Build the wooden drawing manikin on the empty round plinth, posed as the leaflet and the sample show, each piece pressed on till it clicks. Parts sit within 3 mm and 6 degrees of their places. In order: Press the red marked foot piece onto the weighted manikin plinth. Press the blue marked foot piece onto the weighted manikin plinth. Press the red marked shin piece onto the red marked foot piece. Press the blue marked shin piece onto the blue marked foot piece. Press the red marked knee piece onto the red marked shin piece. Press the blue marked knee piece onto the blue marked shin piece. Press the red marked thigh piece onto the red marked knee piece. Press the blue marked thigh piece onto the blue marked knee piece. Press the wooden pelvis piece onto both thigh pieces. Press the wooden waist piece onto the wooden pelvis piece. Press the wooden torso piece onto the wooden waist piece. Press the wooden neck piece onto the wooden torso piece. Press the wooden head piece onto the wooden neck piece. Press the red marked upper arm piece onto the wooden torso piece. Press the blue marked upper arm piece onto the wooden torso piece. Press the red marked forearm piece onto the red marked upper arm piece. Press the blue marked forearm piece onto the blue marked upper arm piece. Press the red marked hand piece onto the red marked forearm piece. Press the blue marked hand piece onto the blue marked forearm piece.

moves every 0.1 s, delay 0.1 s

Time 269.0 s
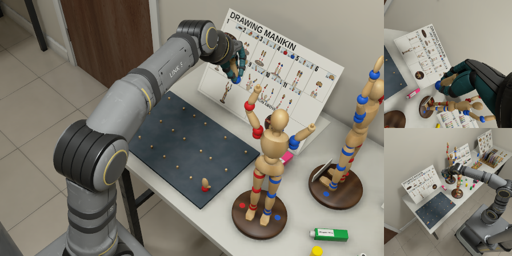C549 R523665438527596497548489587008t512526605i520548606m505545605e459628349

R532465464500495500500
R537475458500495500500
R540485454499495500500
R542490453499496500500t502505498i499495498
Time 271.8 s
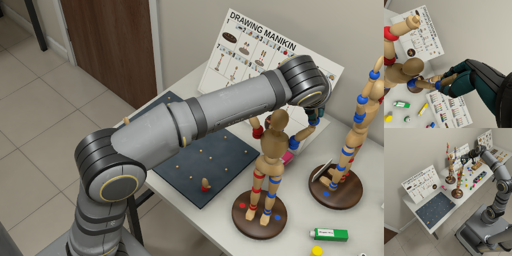C549 R557661399524597495543494590008t513526604i521548606m505545605e467629345

R500506500
R501506500
R501505500
hold
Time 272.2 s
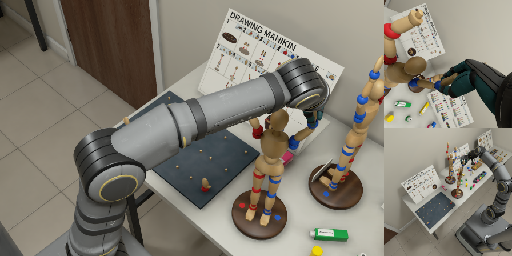C549 R557663399524597495543494590008t513526604i521548606m505545605e466629345

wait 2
R501502500
R500505500i498495498m500500499
R500507500
R499508501
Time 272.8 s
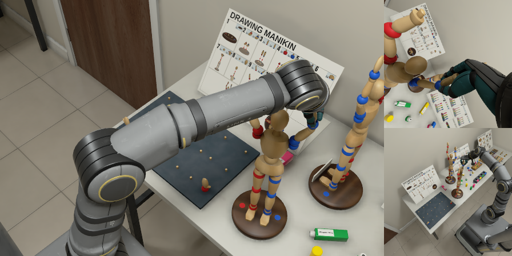C549 R557664399525597495543493590008t513526604i520547606m505544604e466629345

R500508501
R500508501
hold
R500508501
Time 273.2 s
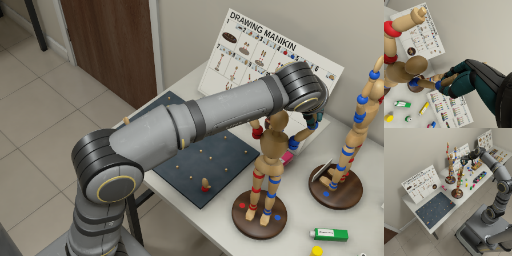C549 R557664399525597495543493590008t512525604i520547605m505545604e466629345

R500509502
hold
R500509502
Rt501506499i500496499
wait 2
R501502501500500501500t501503499i499498499
R500503501t501500500i499500500
Rt500499500i499501500m500501500
R499503501499499501500t500498500i500502500m500502500
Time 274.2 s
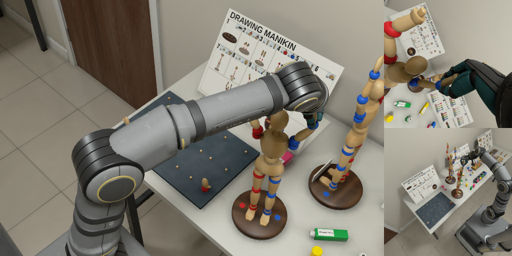C549 R557664399525597496543493590009t512525604i520548606m505545604e466629345

R498496501t500497500i500502500m500503500
R496486502t501497500i500503500m500504500
R493472502t501493500i500511499m500511501
R491464502t501495500i500509499m500510501
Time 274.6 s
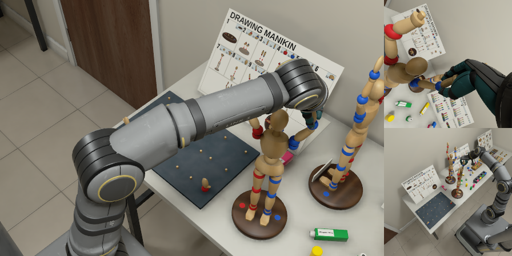C549 R556661399524597495543494590015t512522604i520551606m505548603e466629345

R489464501501501501500t500498500i500506500m500508501
R489470500t500502500m500504501
R492481500501501502500
hold
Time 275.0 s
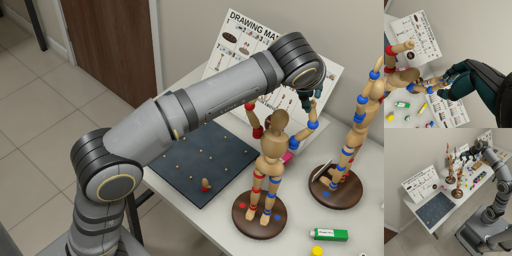C549 R552649400524597496543493590027t512519604i520559605m505558605e465629345

hold
R502501500500500500500
R501500500
hold
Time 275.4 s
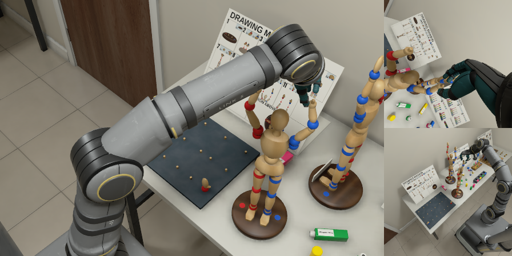C549 R551648400523597496544494590026t513520604i520558605m505558605e465629345

Rt500499500i500502500
Rt500493502i499509502m500493495
Rt500482502i497520501m499482481
Rt500474500i494526499m499481469
Rt501476497i495521496m501486465
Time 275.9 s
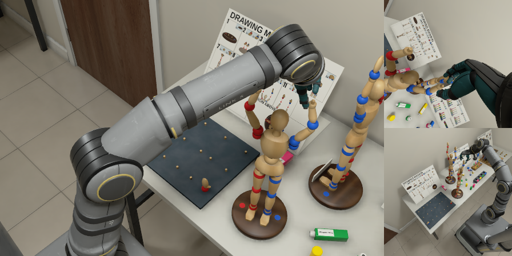C549 R551648400523597496544494590037t512509606i518572607m504545593e465629345

Ri496512497m501494478
Rt500493498m501500489
Rm500500495
hold
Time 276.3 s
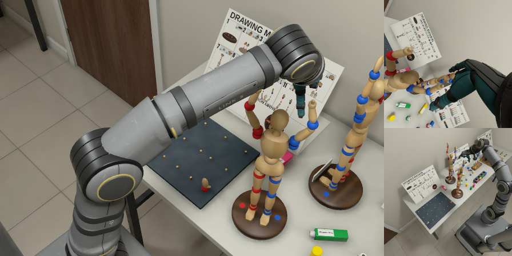C549 R551648400523597496544494590060t513490603i513589604m505537565e465629345

hold
R496493498500500501500t500510501i499495501
R489489496501501502500t500516501i499489501
R476501492502502503500t500515501i499487501
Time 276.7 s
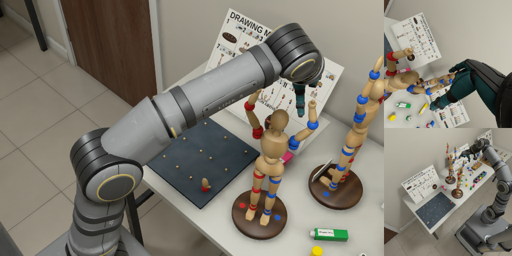C549 R550646399522598496544494590050t513498604i513583605m505537562e465629345

R466520490503503505500t500513500i500487500
R463539493504503507500t500513500i500488500
R467549499504504508500t500514500i500488500
R474556505504504508500t500512500i500488500
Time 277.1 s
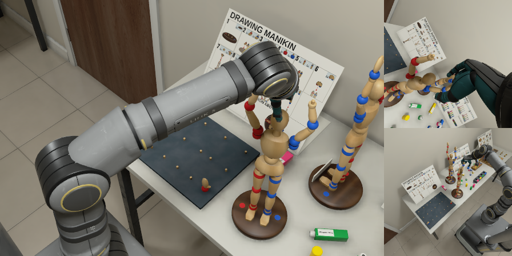C549 R537657397515599500548493587026t513514605i512568605m505537562e452627339

R478558510504504508500t500499500i500499500
R481559513504504509500t501503499i501495499m500500498
R483559515505505510500t500501500i500496500m501500500
R485560515505505510500t500503500m500500501
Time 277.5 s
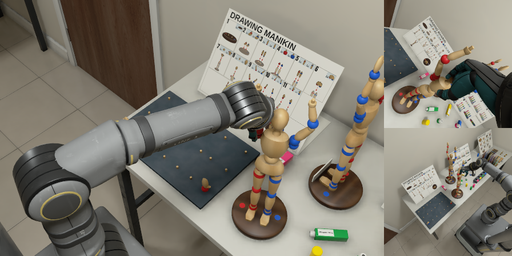C549 R529679402504600505554494584017t513519604i513561605m505536561e448627337

R485560516505505510500t500503500i500497500m500500501
R485560516505505509500i500499500
R485560517505505509500t500506499i501496499m500500498
R485560517505505509500m500500497
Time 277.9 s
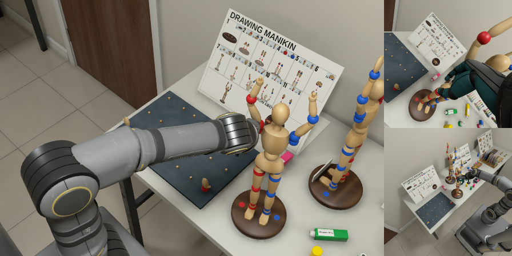C549 R523701407493599512560494580012t513522604i513557605m505536561e452627339

R485560517505504510500
R485560516505504510500i500498500m500500497
R485560515505504509500t500496501i499503501m500500502
R484559515504504508500m500500502
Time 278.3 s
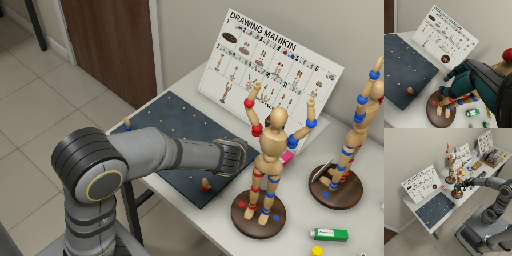C549 R516723414482597519564497577007t513525604i513554604m505536559e463629347

R484559516504504507500
R485557515504504507500m500500502
R486554514504504505500
R490543511503503503500
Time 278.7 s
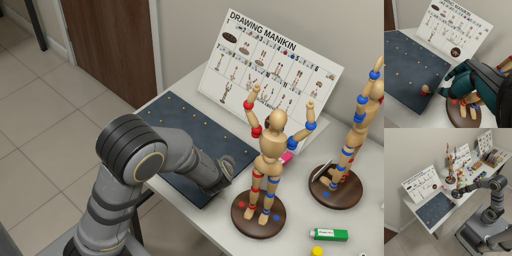C549 R510744420474594524568500573012t513522604i513557605m505536562e476635359

R493531508502502502500m500501501
R497517505501501501500
R499507502
hold
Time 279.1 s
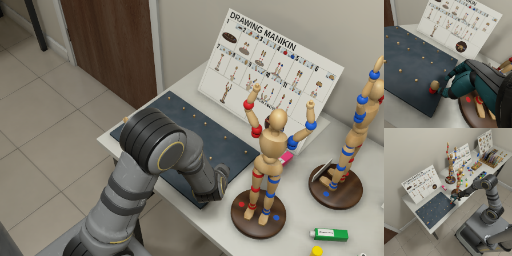C549 R508753422473593526569500572013t513521604i513557605m505537563e480640365

hold
hold
hold
hold
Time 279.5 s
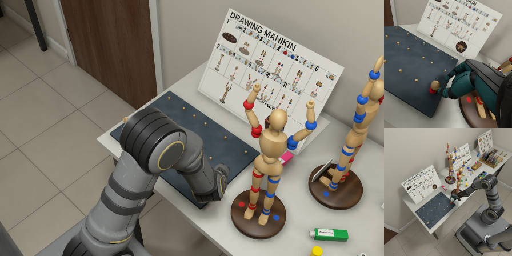C549 R508752422473593526569500572013t513521604i513557605m505537563e480639365

hold
hold
R498506502
R496512504
R494519506
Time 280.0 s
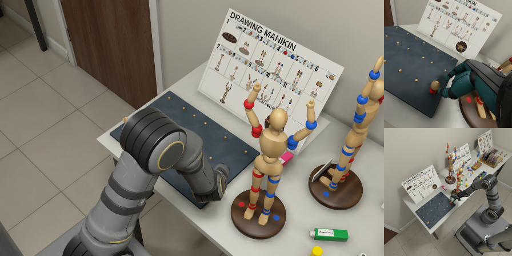C549 R507754422473593526569500572013t513521604i513557605m505537563e481641367

R494521506t500503500i500498500
R495519505e508514514
R496515504t500507499i501494499m500500497
R498508502t500501500i499500500m499500500
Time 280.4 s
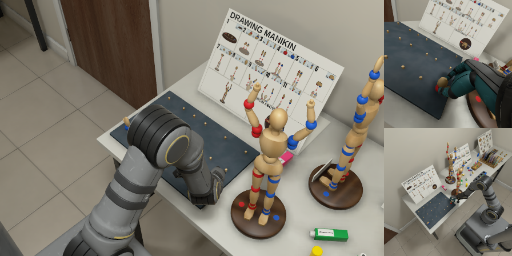C549 R505761424473593526569500572010t513524604i513555605m505537563e483645372

Rt500504499i500497499m500500499
Rt500498501i500501501m500500501
R500500500t500501500i500499500m500500501
Rt500503501i500498501
Rt500505500i500496500
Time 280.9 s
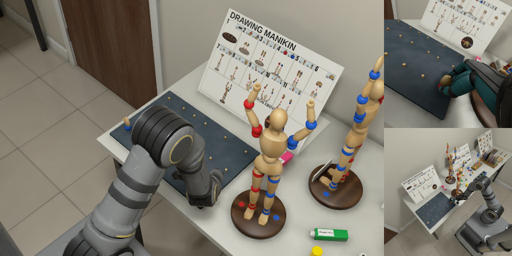C549 R505762425473593526569500572007t513526604i513553605m505537562e484646373

Rt499505500i500496500
Rt500506500i501494500
Rt500501500
Rt500503499i500498499
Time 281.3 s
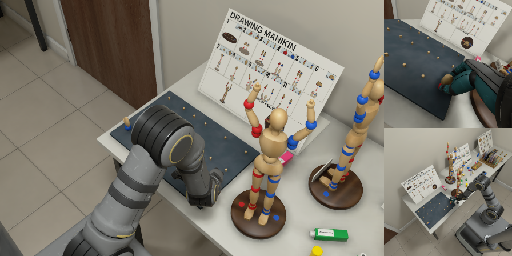C549 R505762425473593526569500572000t513530605i513549606m505537562e484646373

Rt501507497i501494497m500500498
R501498500t501509497m500500497
R501489500t501509497i501493498
R501477500m500500497
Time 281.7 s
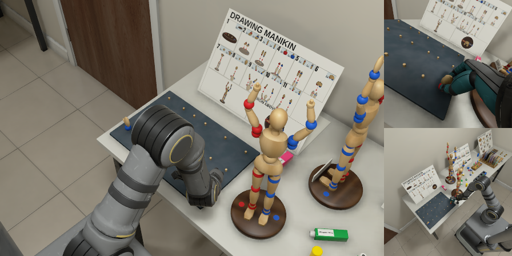C549 R505762425473593526569500572000t513531605i514548605m505537560e483645372

R500461500500499500500m500500497
R500450500500497500500
R500442500500496501500
R501439500500495501500m500500497
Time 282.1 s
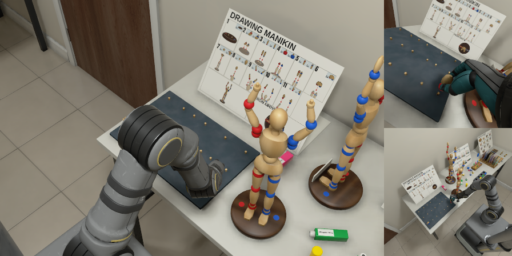C549 R505747425473593526568500574000t513531604i513549605m505537557e476636361

R502438499500495500500
R502438500500495500500
R501438500500495500500
R501438500500494500500
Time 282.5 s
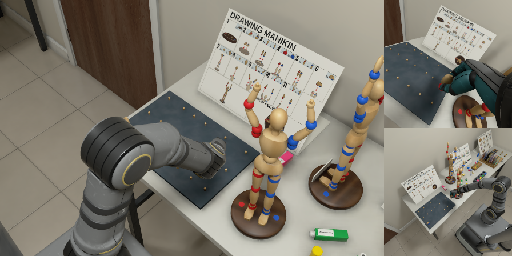C549 R505722425471593524563499578000t513531604i513549605m505537555e463629349

R501438499499494500500
R501438499499494501500
R501438499499494501500
R501438499500494501500
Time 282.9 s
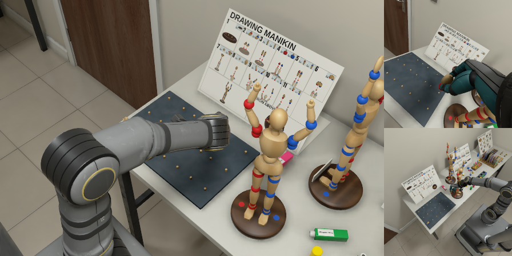C549 R505702425470593522557499582000t513531604i513549605m505537555e454627342

R503439499500494501500
R505439498500494501500
R510439495500493500500
R515440492500493500500
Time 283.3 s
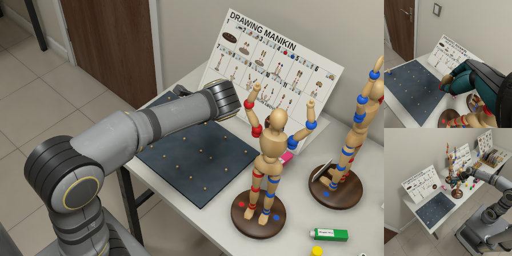C549 R506679424468593519551500586000t513531604i513549605m505537555e452627340

R521443489500494500500
R525446487500495501500
R530449484500495501500
R534452481500495500500
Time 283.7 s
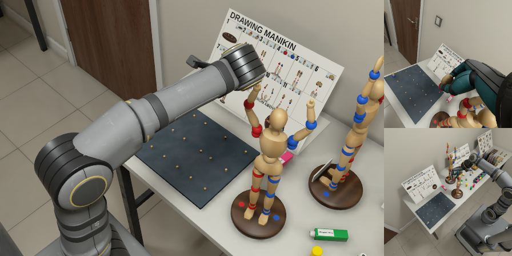C549 R513658420467593517544500590000t513531604i513549605m505537555e458628343

R537457480500495500500
R536464480500496500500
R529481484
R520496489500498500500
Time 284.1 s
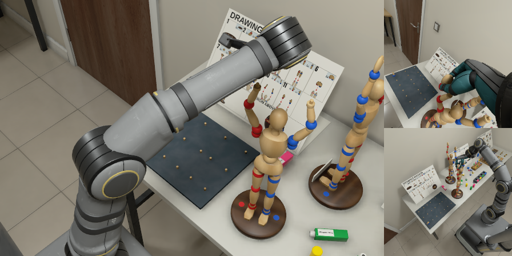C549 R526643412466593514539500592000t513531604i513549605m505537555e471630348

R510504495
hold
hold
hold
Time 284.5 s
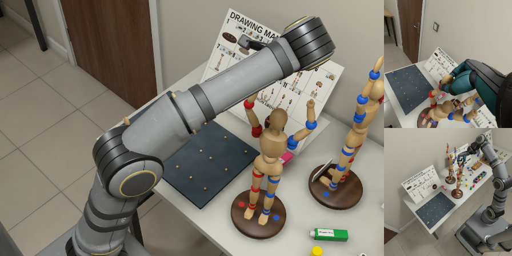C549 R529643410466593514538500592000t513531604i513549605m505537555e472631348

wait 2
R499500501 B501499500
R497500501 B502497500
R495500502 B503495500
R494499502 B503494500
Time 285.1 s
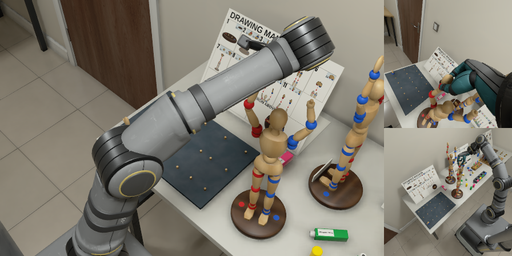C549 R529644411466593514538500592000t513531604i513549605m505537555e473631348

R491499503 B504492500
R489500503 B505491500
R489500504 B506490500
R487500505 B506489500
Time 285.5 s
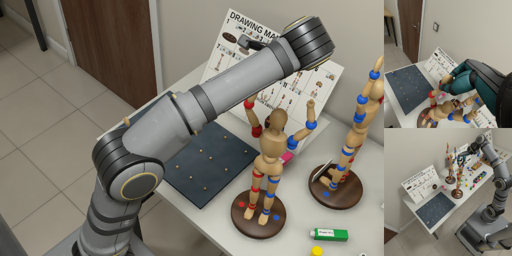C549 R529644410466593514538500592000t513531604i513549605m505537555e473630346

R485500505 B506488500
R484499505 B507487500
R484499505 B508486500
R484500506 B508486500
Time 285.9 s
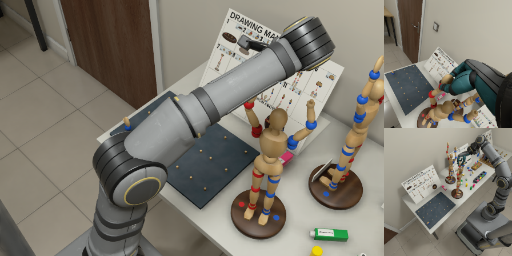C549 R529643411466593514538500592000t513531604i513549605m505537555e475629342

R483500506 B508485500
R481500506 B508485501
R482500505 B508485501
R482500506 B508486500
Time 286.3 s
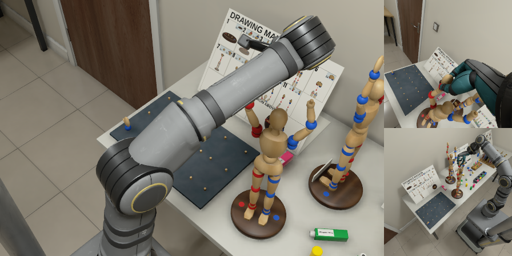C549 R529644411466593514538500593000t513531604i513549605m505537555e477628338

R482499506t501507498i501492497 B508486500
R483499506 B508486500
R484499505 B507487500
R486500505 B507488500
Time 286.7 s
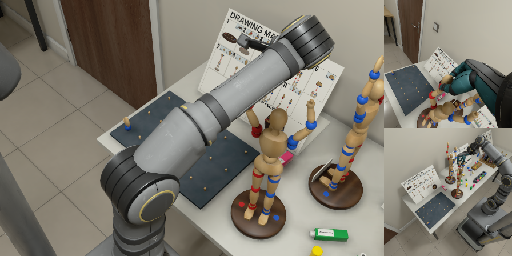C549 R529643411466593514538500593000t513531604i513548605m505537555e479627335

R486500505 B506489500
R488500504 B506490500
R489499503 B505491500
R491500503 B504492500
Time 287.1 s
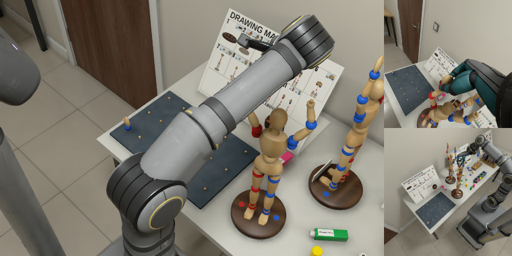C549 R529643411466593514538500593000t513531604i513548605m505537555e482627332

R493500503 B503494500
R494499502 B503496500
B502497500
R498500501
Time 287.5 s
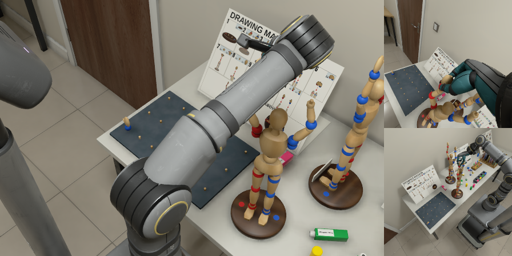C549 R529643412466593514538500593000t513531604i513548605m505537555e483627331

R500500500
hold
hold
hold
